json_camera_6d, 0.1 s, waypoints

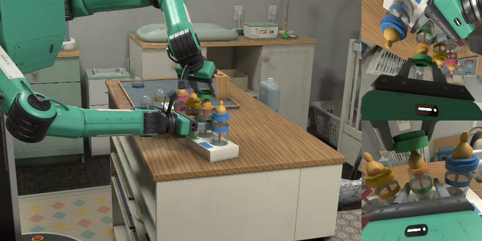R 83 8 1549, 88 1 48, 46 27 -85, 64. L 76 -92 1514, 33 57 76, -86 -16 49, 53. Base. Camera 1385, 1 -95 -30
{"right": {"position": [0.083, 0.008, 1.549], "rotation": [0.137, -0.963, -0.231, 0.460, 0.268, -0.847], "gripper": 0.064}, "left": {"position": [0.076, -0.092, 1.514], "rotation": [-0.402, 0.807, -0.433, -0.855, -0.163, 0.491], "gripper": 0.053}, "base": [0.000, 0.000, 0.000]}

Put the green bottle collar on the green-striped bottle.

{"right": {"position": [0.083, 0.008, 1.548], "rotation": [0.137, -0.964, -0.229, 0.460, 0.267, -0.847], "gripper": 0.064}, "left": {"position": [0.076, -0.058, 1.524], "rotation": [-0.409, 0.802, -0.435, -0.853, -0.167, 0.495], "gripper": 0.048}, "base": [0.000, 0.000, -0.001]}
